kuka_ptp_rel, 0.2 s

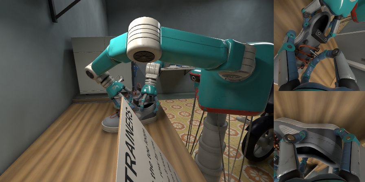R joints 88 3 -76 80 -103 63 102, 372 196 62, 7 41 -91, -99 13 -2, 83, tips 0 -50 123, 55 0 123, 0 47 123, -56 0 123. L joints 97 55 -108 73 -38 97 -118, 429 278 119, -61 -19 -77, -59 -53 61, 0, tips 0 5 111, 79 0 120, 0 -7 112, -86 0 117. Torso joints 457. Base. Camera 207 803 364, 31 -90 -30, -95 -32 -3

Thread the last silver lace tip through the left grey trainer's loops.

R: PTP_REL {A1 0.00, A2 0.04, A3 0.04, A4 -0.03, A5 0.06, A6 0.01, A7 -0.09}
R: GRIP(68.3)
L: PTP_REL {A1 -0.06, A2 -3.27, A3 -1.32, A4 -2.15, A5 1.27, A6 0.59, A7 -0.58}
L: GRIP(0.3)
L: SET_thumb({thumb_x 0.0, thumb_y -0.7, thumb_z -1.1})
L: SET_index({index_x -1.5, index_y 0.0, index_z 0.7})
L: SET_middle({middle_x 0.0, middle_y 0.9, middle_z -1.5})
L: SET_ring({ring_x 2.2, ring_y 0.0, ring_z 1.7})
